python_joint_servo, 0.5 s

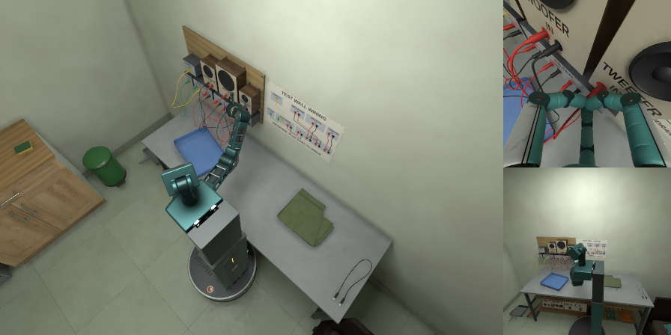R joints 74 74 69 52 -94 98, 381 -613 409, 40 -60 -69, -90 -40 -17, 0, tips 0 -10 137, 5 3 134, -9 5 138. Torso joints 555. Base. Camera -473 150 1620, 36 -37 -86, -72 -69 0
arm.servo_j([1.289, 1.289, 1.202, 0.916, -1.634, 1.704])
arm.gripper.move(0.000)
arm.move_thumb(0.000, -0.010, 0.137)
arm.move_index(0.005, 0.003, 0.134)
arm.move_middle(-0.009, 0.005, 0.138)
torso.move(0.555)
base.move(0.000, 0.000, 0.000)

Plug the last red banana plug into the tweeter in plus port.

arm.servo_j([1.296, 1.318, 1.107, 0.916, -1.594, 1.648])
arm.gripper.move(0.015)
arm.move_thumb(0.000, 0.010, 0.120)
arm.move_index(-0.015, -0.008, 0.114)
arm.move_middle(0.017, -0.010, 0.110)
